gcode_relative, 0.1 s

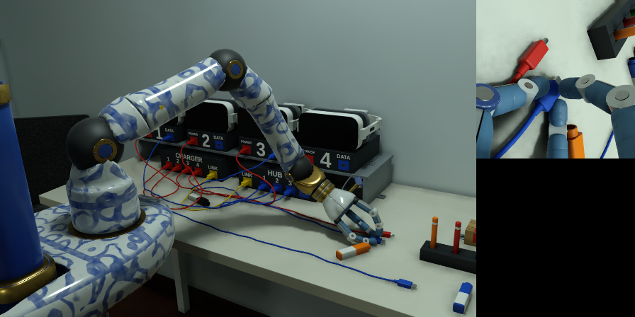R 527 -407 18, 6 -81 -58, -83 -37 43, 13, tips 0 -15 145, 10 6 144, -13 10 146. Base. Camera -521 -792 612, 75 57 -33, 58 -81 -6

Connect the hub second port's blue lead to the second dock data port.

G91 G1 X0.0 Y0.0 Z0.0 A0.0 B0.0 C0.0 S0.0
